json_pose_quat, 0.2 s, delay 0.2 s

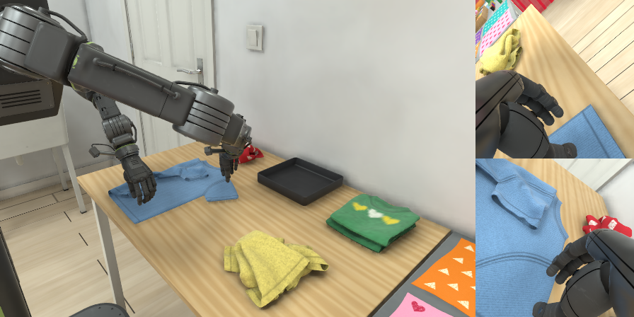R 534 -134 815, 0 0 -100, 46 89 0, 30, tips 12 18 104, 17 60 105, 3 60 105, -11 61 102, -24 63 92. L 263 -78 817, 0 0 -100, -3 100 0, 30, tips 13 -18 104, 18 -61 105, 3 -61 105, -10 -61 102, -23 -63 92. Base. Camera -44 -885 1311, 58 70 -42, 77 -64 -1
{"right": {"position": [0.534, -0.134, 0.815], "rotation": [0.001, 0.237, 0.972, 0.000], "gripper": 0.030, "thumb": [0.012, 0.018, 0.104], "index": [0.017, 0.060, 0.105], "middle": [0.003, 0.060, 0.105], "ring": [-0.011, 0.061, 0.102], "little": [-0.024, 0.063, 0.092]}, "left": {"position": [0.263, -0.078, 0.817], "rotation": [0.000, 0.015, -1.000, 0.000], "gripper": 0.030, "thumb": [0.013, -0.018, 0.104], "index": [0.018, -0.061, 0.105], "middle": [0.003, -0.061, 0.105], "ring": [-0.010, -0.061, 0.102], "little": [-0.023, -0.063, 0.092]}, "base": [0.000, 0.000, 0.000]}

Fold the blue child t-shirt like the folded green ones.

{"right": {"position": [0.533, -0.164, 0.799], "rotation": [-0.001, 0.135, 0.991, 0.000], "middle": [0.003, 0.061, 0.105]}}
